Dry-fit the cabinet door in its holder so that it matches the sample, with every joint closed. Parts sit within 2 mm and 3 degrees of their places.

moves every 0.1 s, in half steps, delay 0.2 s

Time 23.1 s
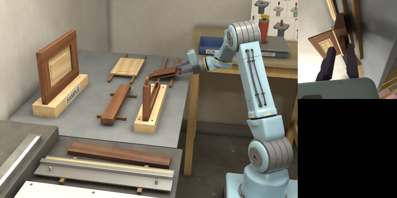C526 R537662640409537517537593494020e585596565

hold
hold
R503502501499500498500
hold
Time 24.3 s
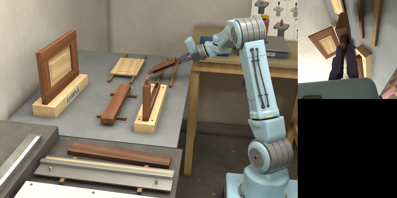C526 R536646635414549513548587489007e585590556

R478436455492496468500
R478442455493498465500
R478446453493498465500
R478454455493498465500
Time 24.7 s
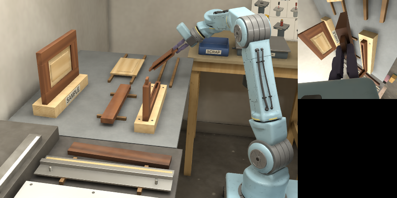C526 R531631625429570507569571486007e585585544

R476458454495496464500
R474462455496498466500
R474468455496498466500
R475474457496498466500
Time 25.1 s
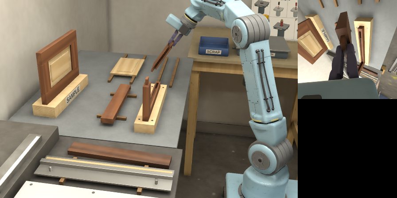C526 R527621616450587503586550485007e582584539

R472480456497500465500
R470490457497500465500
R470496459499500464500
R472504465499502469500
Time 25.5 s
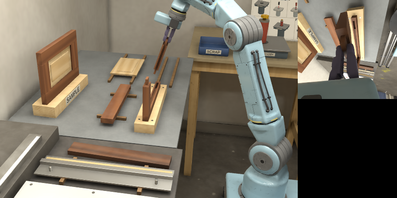C526 R521616606475597501595525484007e576585538

R474512468500504475500
R482522478501502481500
R488528486501500488500
R495518494
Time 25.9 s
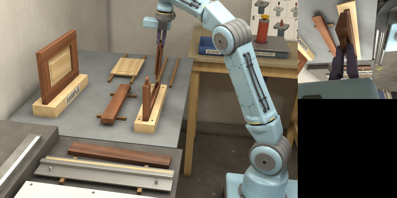C526 R515618598498600502598502483007e566588537

R499506498
hold
hold
hold
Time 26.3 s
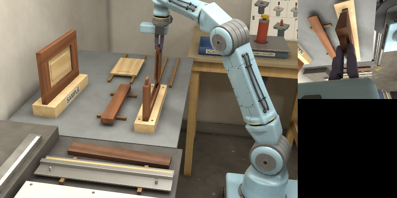C526 R515621598500600502599501483007e566588536

R498504501500502500500
R496508500501502497500
R496510500500502496500
R497510499
R498510501
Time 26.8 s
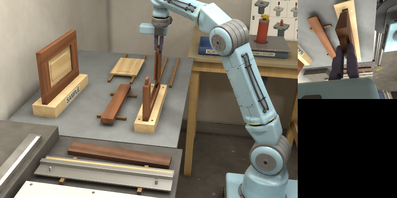C526 R514622598501600502598499482007e565589536

R500510500
R501510502
R501498502
hold
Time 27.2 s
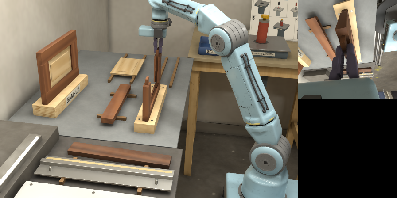C526 R514624598501600501598499482007e565589536

hold
R498500501
hold
hold
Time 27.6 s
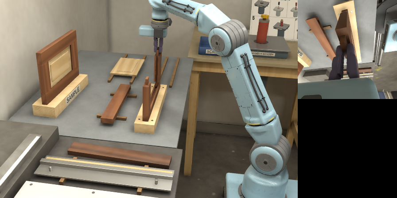C526 R514623598502600502598499481007e565589536

R501494502
R501488502
hold
R500496500
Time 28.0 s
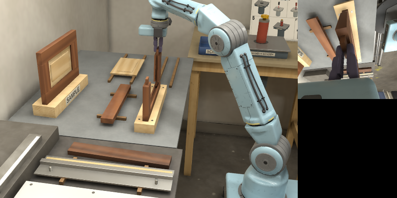C526 R514623598502600502598499481007e564589536

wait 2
R501500497
R499500494499500498500
R499502494
R498508496
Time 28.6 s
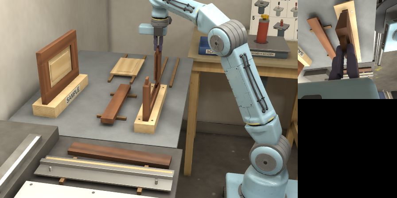C526 R514622598502600502598499481007e564589537

R502510499
R501510502
R500510504
R502510504
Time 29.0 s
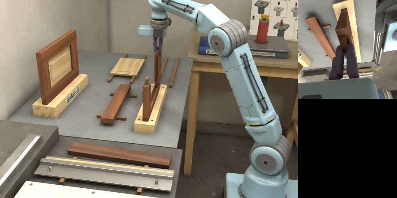C526 R514624597502600502598498481007e565589536

R501510502
R500510500502500499500
R500512500
R500512500
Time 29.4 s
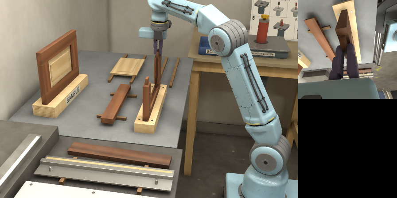C526 R514626598502600501598498481007e565589536

R501510502
R501508502
R501508502
R500506500
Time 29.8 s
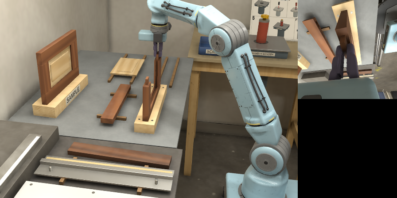C526 R514628598502600502598498482007e565588535

R500504500
R500500500
hold
hold
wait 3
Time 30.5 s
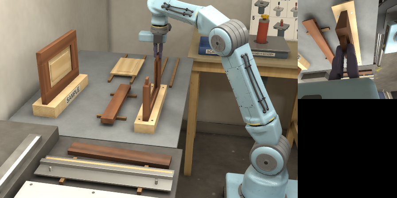C526 R514629598502600502598498482007e565588535

R500500500500500500513
hold
hold
hold
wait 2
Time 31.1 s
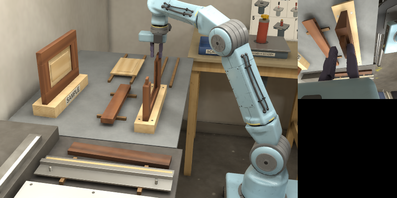C526 R514629598502600502598498482020e565588535

R503476501
R506454503500500500504
R510450519503500505500
R512464539505500513500
R512478557509500525500
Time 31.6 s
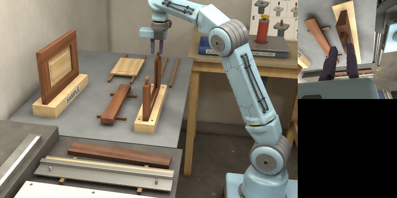C526 R515624598502600502598498482021e565588536

R508490571511498533500
R505502574510498536500
R502512576509498538500
R499518575509498538500
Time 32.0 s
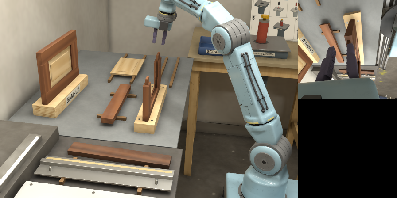C526 R517618611482598508597519483024e569589542

R494524575509498538500
R490530575509496538500
R490536575507496539500
R490540575507498539500
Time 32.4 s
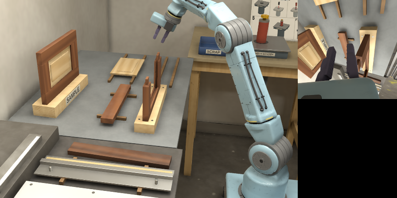C526 R516622625459590512589542486024e571590546

R488544576505498540500
R484550576504498538500
R480558578504498538500
R477564576504498538500
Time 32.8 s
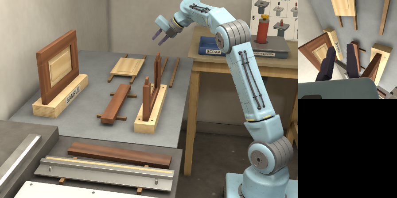C526 R513630641435574515574567490024e573594557

R477568573503498539500
R476566567502498533500
R478562557501500527500
R480548535501500520500
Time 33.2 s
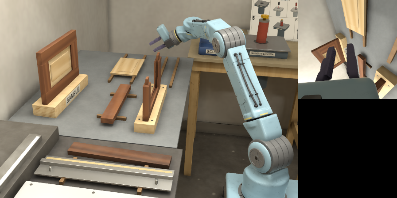C526 R508645659415550515550586493024e574608576

R487536523500500513500
R492520511
hold
hold
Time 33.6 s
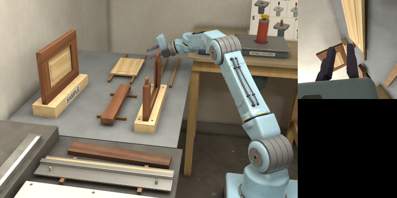C526 R504654666409540515539592494024e573615583

hold
R492520502500502500500
R483540502e496514509
R477554503500502500500
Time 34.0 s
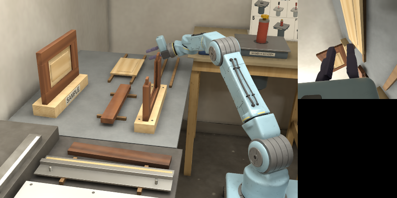C526 R504656667409539515539592494024e573616584

R478554505500504500500
R478546505
R481532503
R490516503
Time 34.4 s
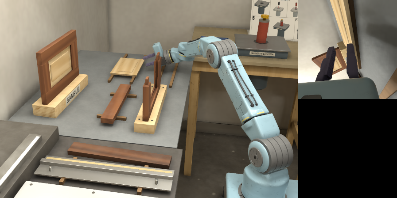C526 R500665667409539516538592493024e571620586

R496504500
hold
hold
hold
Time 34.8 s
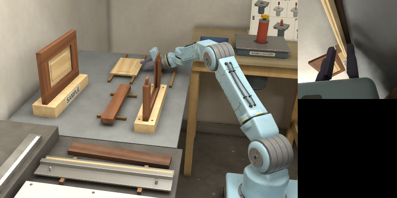C526 R497670668410539517538592493024e569623587

R497502504
R494504505
R492506506
R495504503
R496504502
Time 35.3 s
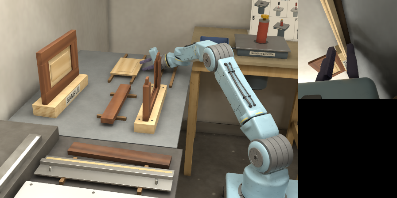C526 R496670668410539517539592493024e569624587

R498504501
R500504500
R500506500
R500500500
hold
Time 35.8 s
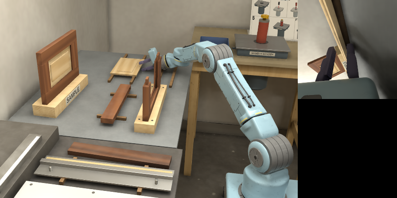C526 R496671669410539517539592493024e568625588

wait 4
R494500501
R488500502
R488500502
R494500501
R496496502
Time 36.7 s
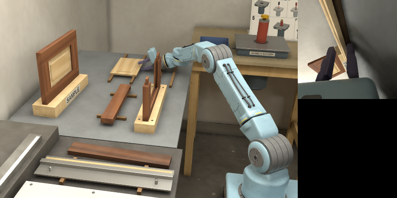C526 R494671669410539517539592493024e568625588

R498490501
R500484500
R499480498
R497486499
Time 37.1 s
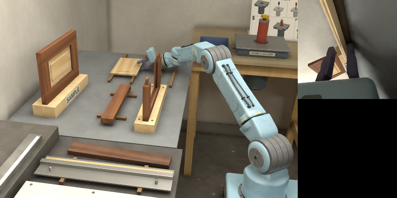C526 R493670669410539517539592493024e567626588

R496494500
R488498502
R480500504
R475500504
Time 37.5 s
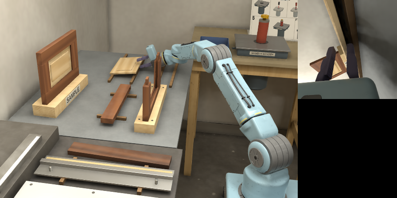C526 R493667669410539517539592493024e567626588

R478498505
R484490504
R490486503
R494480501
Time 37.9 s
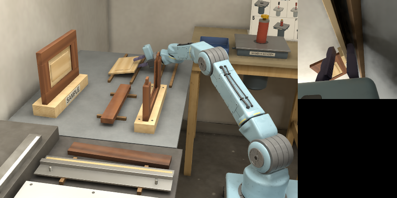C526 R488667670410539517539592493024e565628588

R494476501
R496482500
hold
R500498500
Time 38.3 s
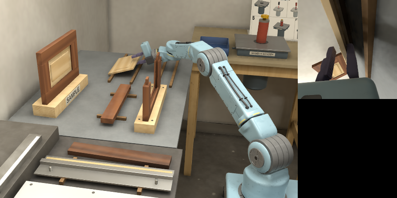C526 R486663671410539517539592493024e564628588

R500498500501500502476
hold
hold
hold
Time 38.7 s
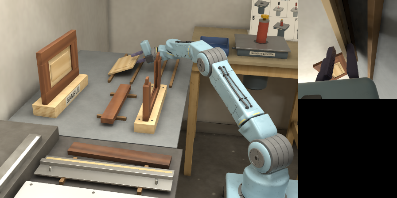C526 R486662671409539517538592493022e564628588

hold
hold
hold
hold
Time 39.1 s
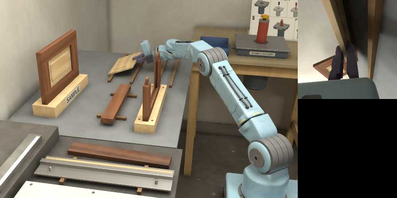C526 R486662671409539517538592493007e564628588

R502474499
R500448496
R499418480500498500500
R496408466500496500500
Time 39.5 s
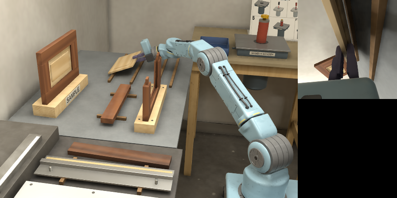C526 R486657670410539517538592493007e564627587

R499402451502494495500
R501410441500494491500
R502420431499494485500
R506428425498496479500
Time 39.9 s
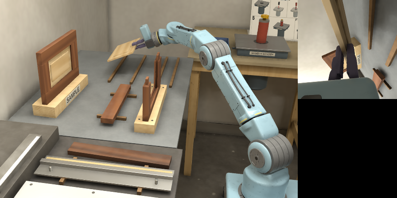C526 R486640663410542514542591494007e564619582

R506432418498496474500
R510436416498498470500
R512442412497498468500
R515446408497500468500
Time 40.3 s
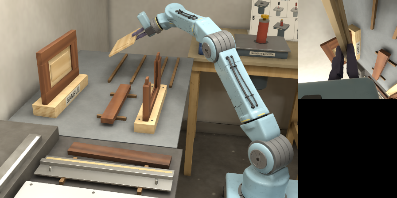C526 R488625646419557511557582494007e564607569

R517450408496500466500
R518452405495500464500
R519456404495502464500
R521458403496502466500
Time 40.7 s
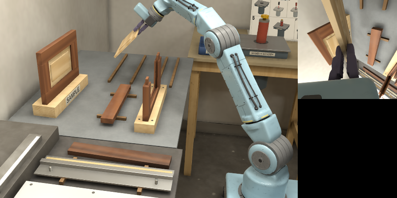C526 R491613626436576509576565492007e564597556

R523462402496502466500
R524464399495502464500
R524468399495502464500
R524472399493502465500
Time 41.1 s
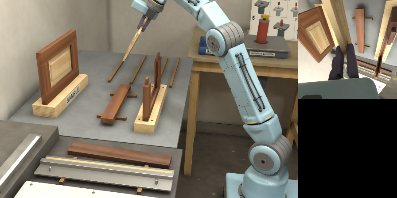C526 R497603603461592507591539488007e564591542

R526474398494504467500
R527478400492504468500
R525484410494504471500
R521490424494504476500
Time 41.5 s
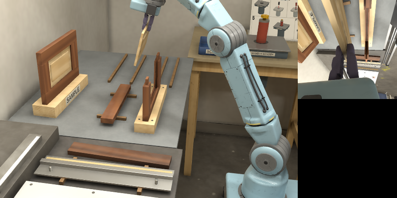C526 R502598584483598505597518484007e564589535

R514498441495502482500
R511506460496502488500
R505506479496500493500
hold
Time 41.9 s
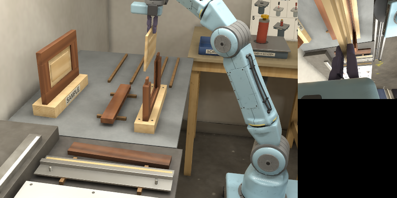C526 R507596569499600502598502481007e565587529

R498500501500500500500
hold
hold
R504506498503500501500
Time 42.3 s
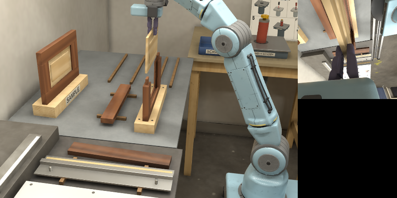C526 R507597568500600501598500481007e565586527

R505512497
R505508497503500501500
hold
hold
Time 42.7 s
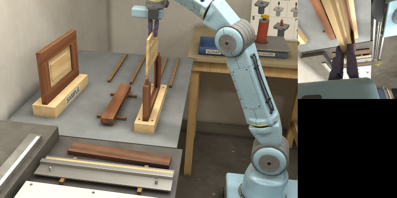C526 R508599567500600502598500481007e567585526

hold
hold
R500504500
R500508500
R500510500501500502500
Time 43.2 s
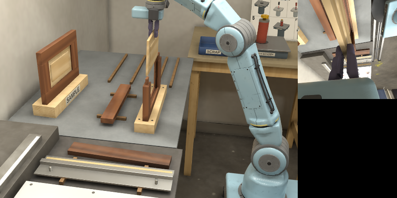C526 R508599567500600503598500481007e568585525

R500510500
R502510499
R500510500
R501510502
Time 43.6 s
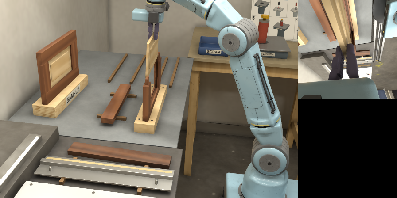C526 R508602567499600503598501481007e570584524

R501510502
R502510499
R502508499
R500510500
